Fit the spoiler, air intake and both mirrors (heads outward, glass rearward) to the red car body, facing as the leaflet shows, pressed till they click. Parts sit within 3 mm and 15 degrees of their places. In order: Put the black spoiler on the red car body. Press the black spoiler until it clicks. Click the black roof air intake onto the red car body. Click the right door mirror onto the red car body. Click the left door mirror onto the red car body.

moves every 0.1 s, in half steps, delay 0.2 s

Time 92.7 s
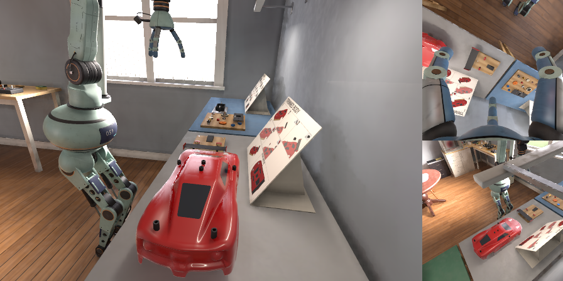C523 R453508483500600501516499599142t500418647i571541647m429541647e372441514

hold
B500499500
B502496500
B504493500
B506489501
B507485501
B509481501
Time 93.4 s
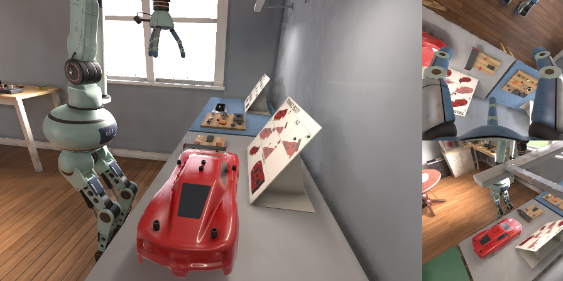C523 R454508480500600500516500599142t500418647i571541647m429541647e373441511

B511478501
B512475501
B513473501
B514470501
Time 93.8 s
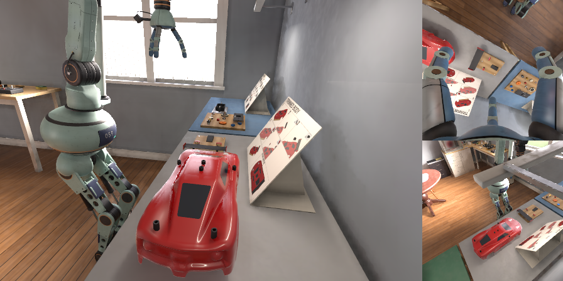C523 R457508471500600501516500599142t500418647i571541647m429541647e376441502

B516468502
B517466502
B518464502
B518463501
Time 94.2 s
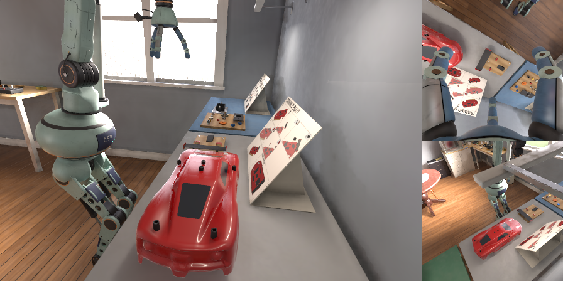C523 R461508459500600500515500599142t500418647i571541647m429541647e381441487

B518462502
B519461502
B519461502
B519462501
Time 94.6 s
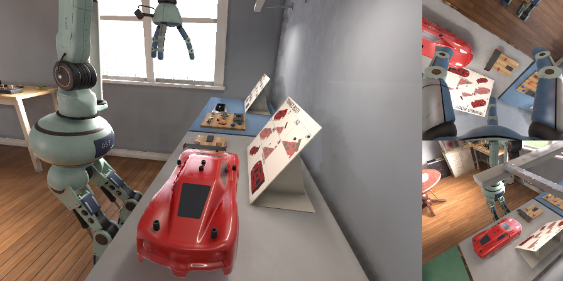C523 R468508439500600501515500599142t500418647i571541647m429541647e386441469

B518463502
B518463502
B518464502
B517466501
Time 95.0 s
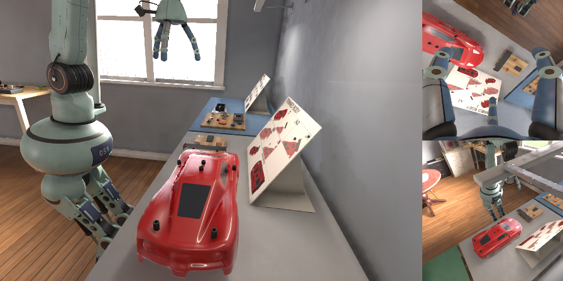C523 R473508425500600501514500599142t500418647i571541647m429541647e392441452

B515468501
B514470501
B513473502
B512476502
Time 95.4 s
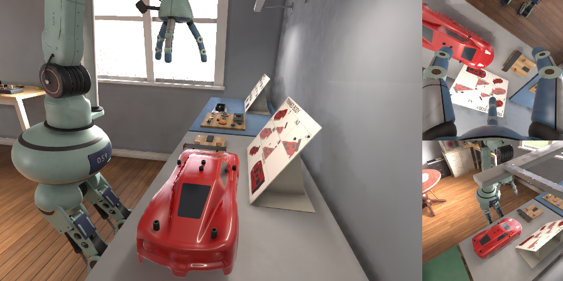C523 R478508409500600501514499599142t500418647i571541647m429541647e397441437

B511479501
B509482500
B507486500
B505489501
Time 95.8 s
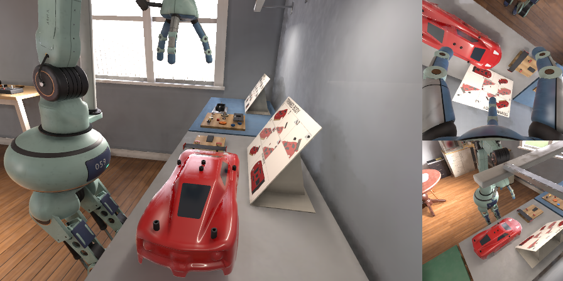C523 R482508399500600501513499599142t500418647i571541647m429541647e400441427

B503493501
B502497500
hold
hold
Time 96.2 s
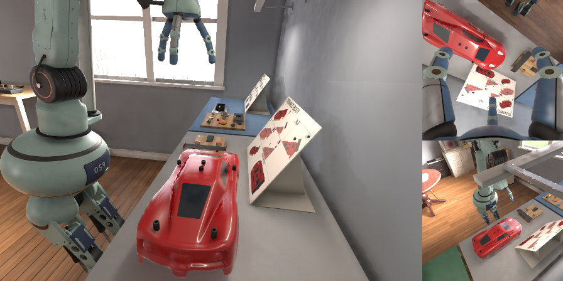C523 R483508394500600501513499599142t500418647i571541647m429541647e402441424

hold
hold
R505520517t500508500i493496500m507496500
R509542538t500512500i490494500m510494500
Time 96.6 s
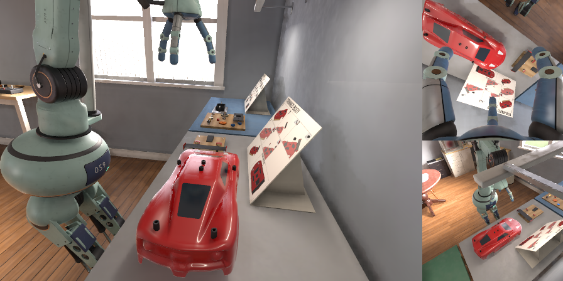C523 R484508395500600501513499599142t500418647i571541647m429541647e402441424

R512562557497500500500t500511500i490494500m510494500
R516576570t500509499i491495499m509495499
R518584577497500500500t500506500i491495500m509495500
R517588580t500505500i490495500m510495500
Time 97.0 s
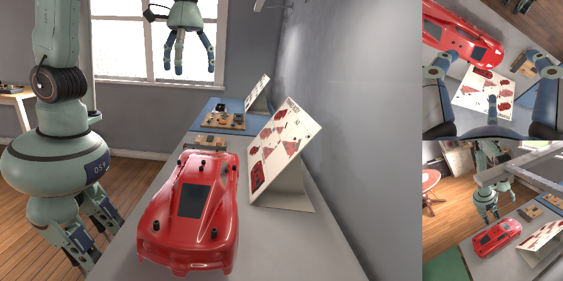C523 R486520406499600499513501599121t500431647i559534647m441534647e403441425

R518584577497502500500t500505500i490494500m510494500
R518584577t500507500i496498500m504498500
R518586577499500499500t500508500i496498500m504498500
R517588580499500499500t500508500i497498500m503498500
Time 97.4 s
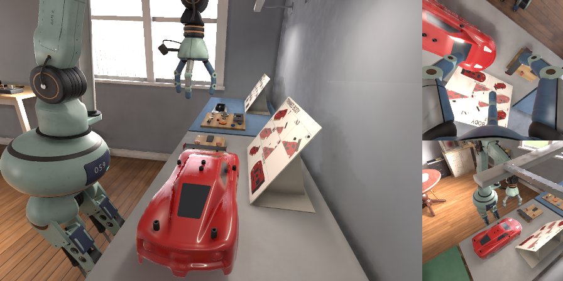C523 R490539423499600496514504599099t500438647i548528647m452528647e410443428

R519586578499500499500t500501501i493496500m507496500
R518586577499500499500t500514499i476486496m524486496
R518586577497500500500t500502500i500500499m500500499
R518584577i505503500m495503500
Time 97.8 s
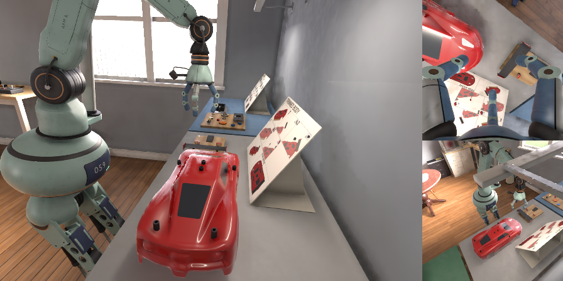C523 R493556438499600494514506599089t500444647i544526647m456526647e422449433

R519586578499502499500
R518582574
R514570561499500499500
R510554543
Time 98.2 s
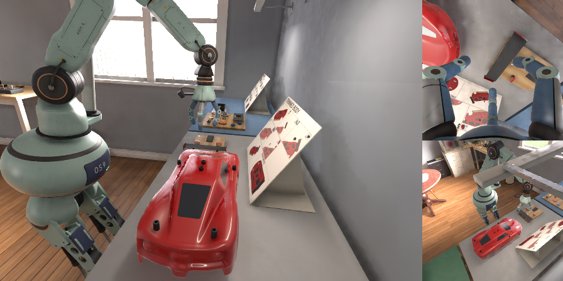C523 R497575455498600492515508598087t500447647i544526646m456526646e435458442

R505540523
R501528507i501500500m499500500
R500514500
hold
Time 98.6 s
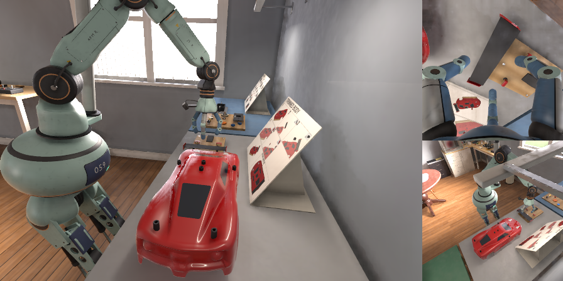C523 R499586463499600491515509598089t500447647i545526647m455526647e440463446

hold
hold
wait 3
R503516497
R503530494
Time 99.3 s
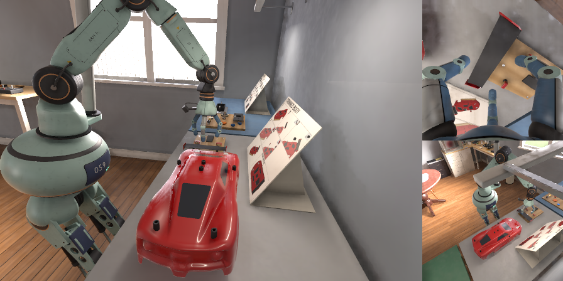C523 R499587463499600491515509598089t500447647i546526646m454526647e440463446

R503538494
R504536496
R501536499
R500532500
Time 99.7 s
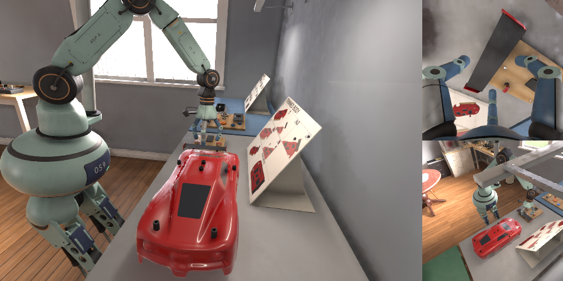C523 R499594462499600491515509598089t500447647i546526646m454526647e444467447

R500518500
hold
hold
Rt500506500i495497500m505497500
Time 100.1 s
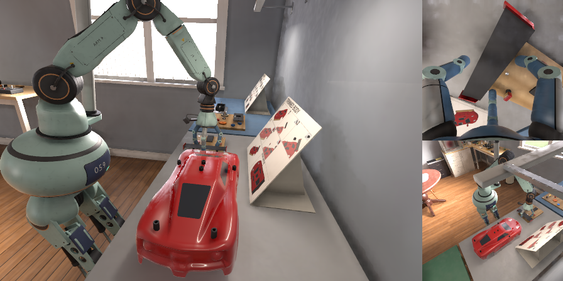C523 R499598461499600491515509598089t500447647i546526646m454526647e446470447

Rt500512500i489494500m511494500
hold
Rt500512500i489494500m511494500
Rt500503500i497499500m503498500
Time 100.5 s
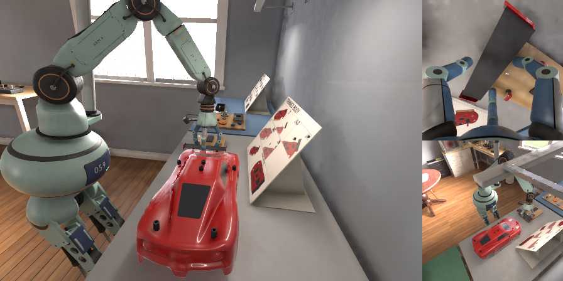C523 R499598461499600491515509598071t500456647i538522647m462522647e446470447

Rt500506499i494496499m506496499
Rt500509497i491494497m509493497
Ri490493497m510493497
Rt500512497i490492497m510492497
Ri494493499m508492498
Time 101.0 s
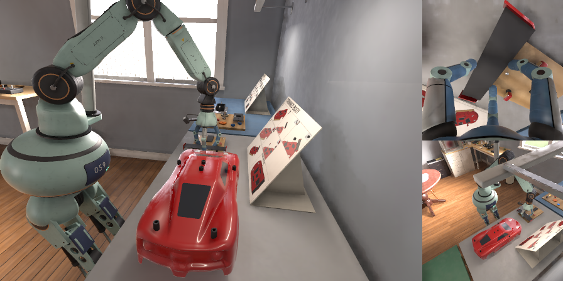C523 R499598461499600491515509598059t500460646i530520645m469520646e446470447

Ri495492499
Rt500511498m506492499
hold
R500496500i495491498m505491498
R499470499
R499442493
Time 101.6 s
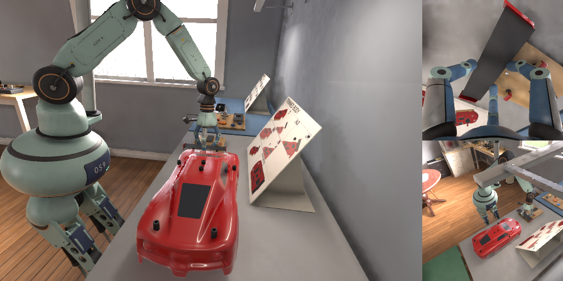C523 R499598462499600491515509598058t500460647i530519646m470520646e446469447

R498424469
R497420442i496492498m504491498
R497422424
R495428416
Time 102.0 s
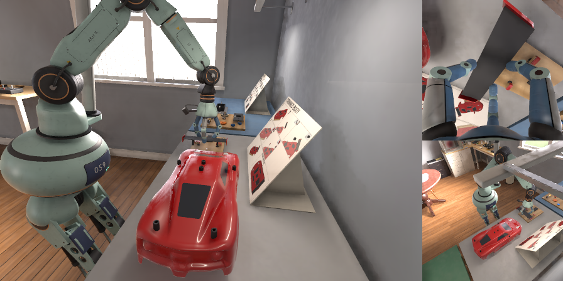C523 R499581453499600492515508599058t500459647i530518646m470519646e438461442

R494436412
R494442406
R496450402i497492498m503491498
R497456398
